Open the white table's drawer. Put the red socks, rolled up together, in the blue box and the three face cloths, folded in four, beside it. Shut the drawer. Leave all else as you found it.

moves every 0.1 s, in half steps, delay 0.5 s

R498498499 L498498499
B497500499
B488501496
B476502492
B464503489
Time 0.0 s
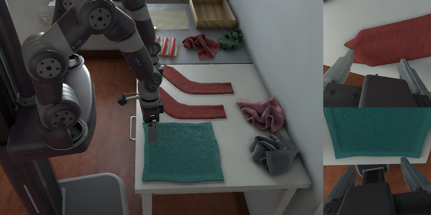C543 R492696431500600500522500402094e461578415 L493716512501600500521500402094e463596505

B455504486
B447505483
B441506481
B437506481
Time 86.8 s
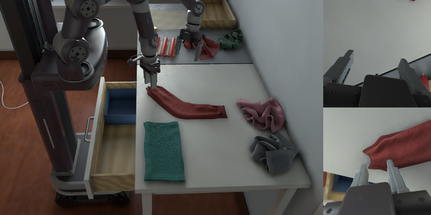C543 R490715520504600494557493418040e467592509 L533698554487595473415503552094e485602572

hold
hold
hold
R500500500
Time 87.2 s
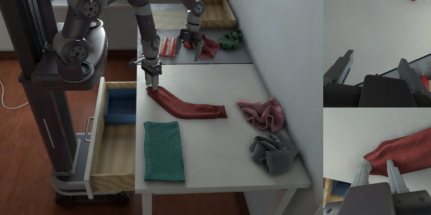C543 R492719521503600494558493419040e470595511 L533698554487595473415503552094e485602572

R498502500
R499504498
R499504498
R498504500
R498504500
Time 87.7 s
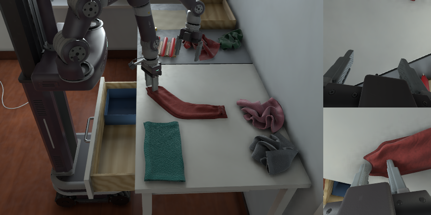C543 R492719521504600495558494419040e470596511 L533698554487595473415503552094e485602572

R498504500
R499502498500500500494
hold
R498504500
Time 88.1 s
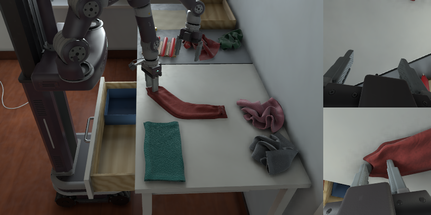C543 R492720521504600495558494419040e470596511 L533698554487595473415503552094e485602572

hold
R498502500500500500494
hold
R498504500500500500493
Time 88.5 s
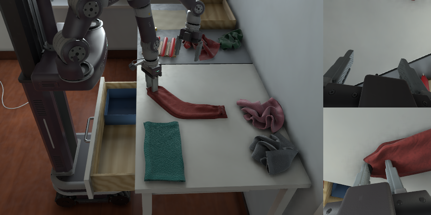C543 R492720521504600495558494419035e470597511 L533698554487595473415503552094e485602572

hold
R496504499500500500494
hold
R496502499502500500493
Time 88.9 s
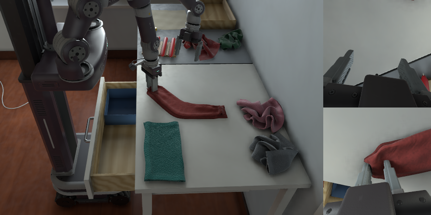C543 R492720521504600495558493419029e470597511 L533698554487595473415503552094e485602572

hold
R498504500500500500496
hold
hold
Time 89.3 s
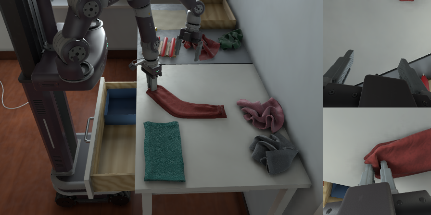C543 R492720521504600494558493419017e470597511 L533698554487595473415503552094e485602572

hold
hold
hold
hold
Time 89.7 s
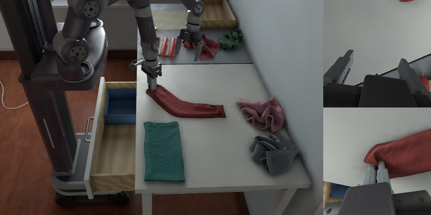C543 R492720521504600495558493419007e470597511 L533698554487595473415503552094e485602572

R496502499
hold
R498504500
hold
hold
hold
hold
hold
R496502499
hold
R498504500
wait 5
R498502500
hold
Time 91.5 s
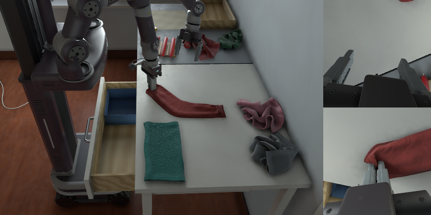C543 R492720521504600494558493419007e470597511 L533698554487595473415503552094e485602572

hold
hold
R498504500
hold
hold
hold
hold
R496502499
hold
R498504500
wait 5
R498502500
hold
hold
R498504500
hold
hold
R498502500
hold
R498504500
hold
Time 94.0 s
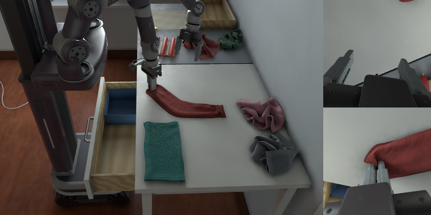C543 R492720521504600494558493419007e470597511 L533698554487595473415503552094e485602572

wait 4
R498502500
hold
hold
hold
R496496499505500503500
R496494499508500508500
R498492500514500512500
R498486500518500512500
R500484498519500513500
R500486498521498513500
R502486500523498514500
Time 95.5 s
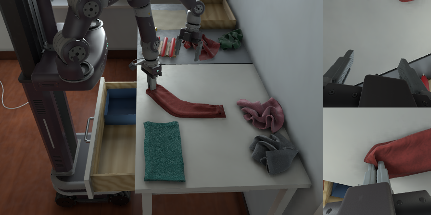C543 R492720521503600496558495419007e470596511 L533698554487595473415503552094e485602572

R502488499523500516500
R505490497521500513500
R503492495521500513500
R504494493523500514500
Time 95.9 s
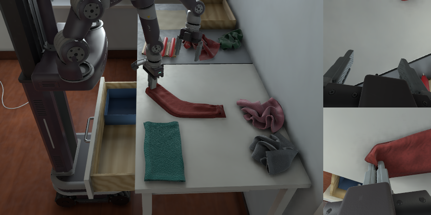C543 R492718520494600507558509419007e473595505 L533698554487595473415503552094e485602572

R505496489521500513500
R507496489521500515500
R507496489521500515500
R507498489521500513500
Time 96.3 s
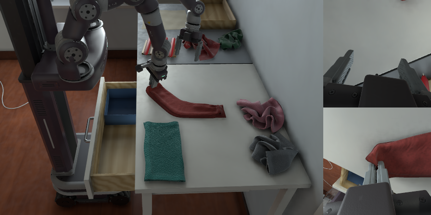C543 R493715520483596523556528422006e476596497 L533698554487595473415503552094e485602572

R504500491519500513500
R504504491519500513500
R504508491518500512500
R504508493514500510500e533528481 Le502504500
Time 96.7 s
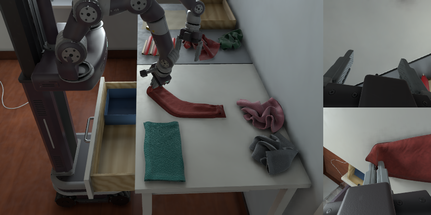C543 R494715518473588538551547428006e481600490 L533698554487595473415503552094e485602572

R501506496511500507500e536516488 Le502506500
R499504498
hold
hold
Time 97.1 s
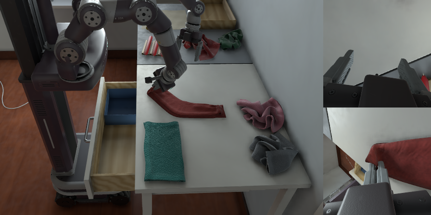C543 R495715516463578551545562436006e486607484 L533698554487595473415503552094e485602572

hold
R500498498
R505496495500502498500
R509496490503506497500
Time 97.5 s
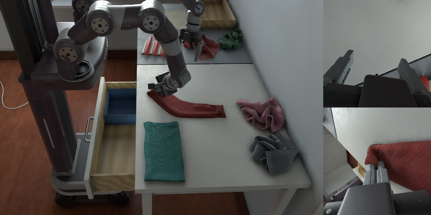C543 R496717515459572557542570442006e492611480 L533698554487595473415503552094e485602572

R510496486503506495500
R508498483
R508500483500502498500
R507500487
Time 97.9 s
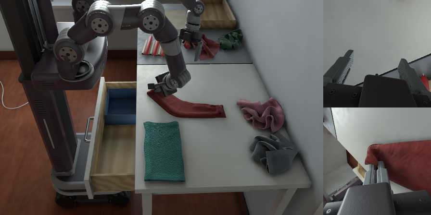C543 R496717515459572557542570442006e492611480 L533698554487595473415503552094e485602572

R506500493
R503500497
hold
hold
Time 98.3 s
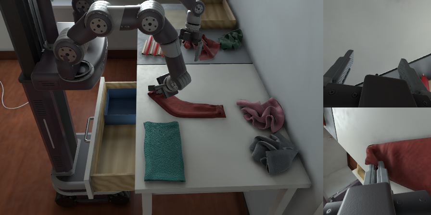C543 R498716512463572559542570442006e492611477 L533698554487595473415503552094e485602572

hold
hold
hold
hold
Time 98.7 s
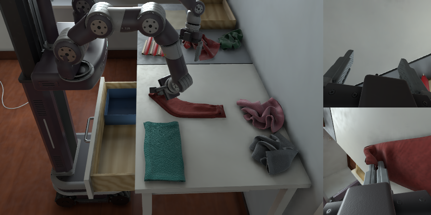C543 R500716510464572559541570441006e492612476 L533698554487595473415503552094e485602572

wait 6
R499496498499500498509
R499492496499500498513
R502488492497500497500
R505486487495500497500
R508486485495500497500
R510488486495500497500
R509488490493500494500
R504486493490498491503
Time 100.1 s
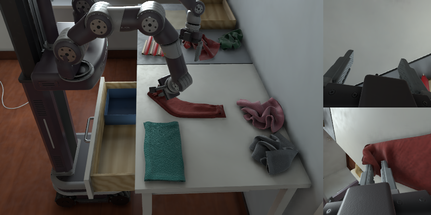C543 R500716509465573559542569441019e492611476 L533698554487595473415503552094e485602572

R499486496486498490500
R501486496482500488500
R500486498481500487500
R498484500481500487500
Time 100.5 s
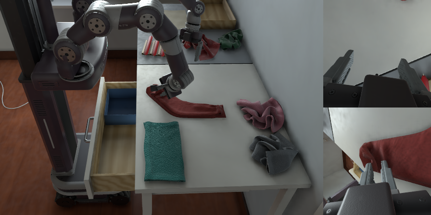C543 R502713506467576556544565438019e490607475 L533698554487595473415503552094e485602572

R498486500484500490500
R498490500489500493503
R500494500
hold
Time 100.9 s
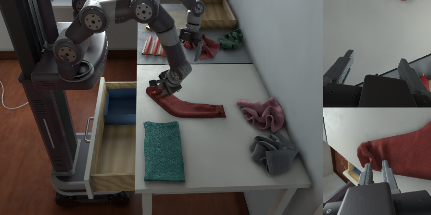C543 R503710505473584547549553431022e487601477 L533698554487595473415503552094e485602572

hold
hold
hold
hold
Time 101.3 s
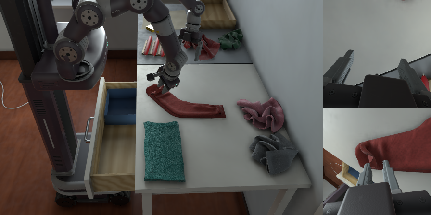C543 R503708505479590538553542426025e482594481 L533698554487595473415503552094e485602572

R494494507495500497500
R488488514489500493504
R484484523483500492500
R481484528479498493507
R478488530475498492500
R476494531476498490500
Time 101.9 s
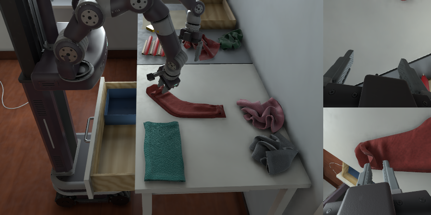C543 R503708505479590538553543427025e482594481 L533698554487595473415503552094e485602572

R475500533478500489500
R473508535480500489500
R474512533481500487500
R477516527482500488500
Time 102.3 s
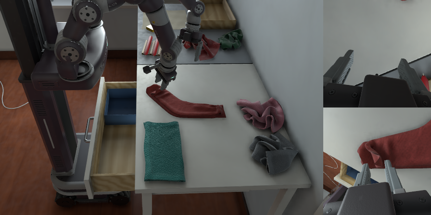C543 R501705509484595527555531423032e477589488 L533698554487595473415503552094e485602572

R483522520488500491500
R489526512491502494500
R495534505493502494500
R498542501495500497500
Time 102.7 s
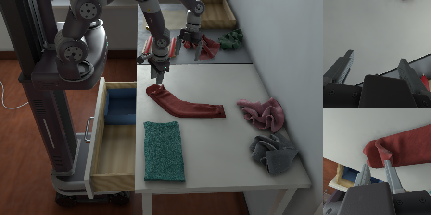C543 R496705517493599510558512419032e472585499 L533698554487595473415503552094e485602572

R498538501497500497500
R498526500
R496514499
hold
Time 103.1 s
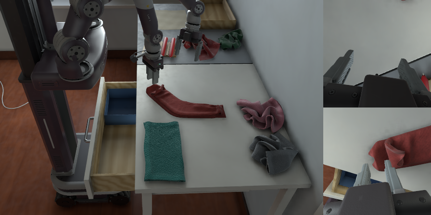C543 R492710522500600500558500419032e470588508 L533698554487595473415503552094e485602572

hold
hold
R501500496
R503502495
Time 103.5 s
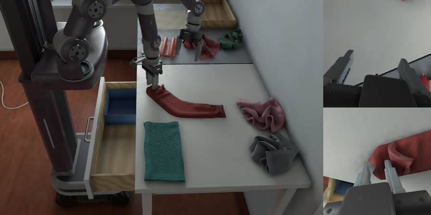C543 R492718522502600497558496419032e473594512 L533698554487595473415503552094e485602572

R501502496
hold
hold
hold
R499500498
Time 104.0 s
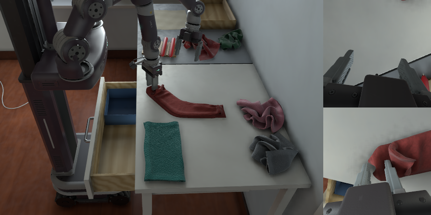C543 R492719522502600497558496419032e473595512 L533698554487595473415503552094e485602572

hold
R500502500
R500502500500500500492
R499502498
R501500494500500500495
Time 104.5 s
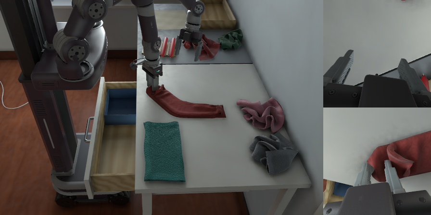C543 R492720522502600497558496419032e474595512 L533698554487595473415503552094e485602572

R502500492
R501502494500500500493
R501500494
R504500493500500500494
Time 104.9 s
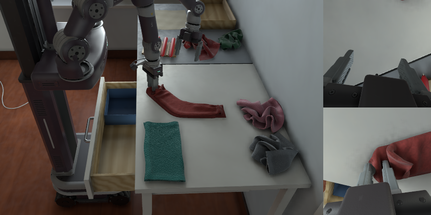C543 R493720521502600497558496419024e474596512 L533698554487595473415503552094e485602572

R504500493500500500494
R501500494
R501500496
hold
